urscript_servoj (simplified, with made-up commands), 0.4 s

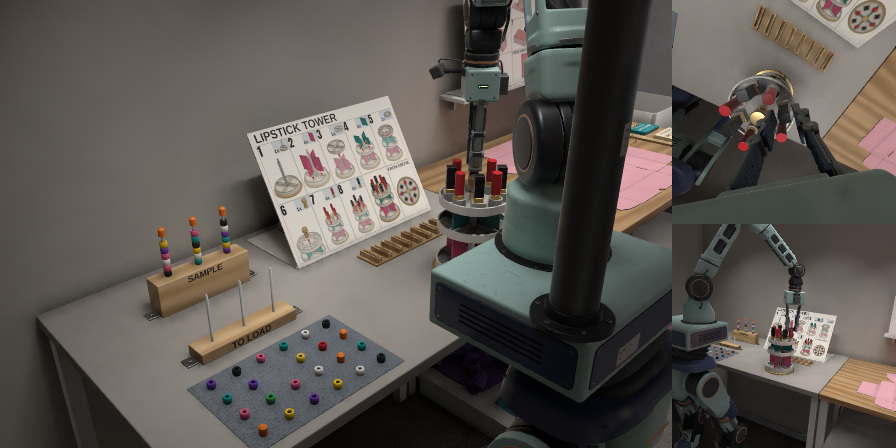R joints 38 23 -2 111 1 46 -85, 376 -279 969, 0 1 -100, 70 -71 0, 30. Torso joints 372. Base. Camera -368 711 1408, 69 -58 -43, -65 -76 -3
servoj([0.6590, 0.3937, -0.0280, 1.9431, 0.0232, 0.8075, -1.4818])
rq_move(199)
set_torso([0.372])
set_base([0.000, 0.000, 0.0000])

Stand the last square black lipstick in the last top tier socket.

servoj([0.6606, 0.3212, -0.0283, 1.9399, 0.0224, 0.8910, -1.4825])
rq_move(162)
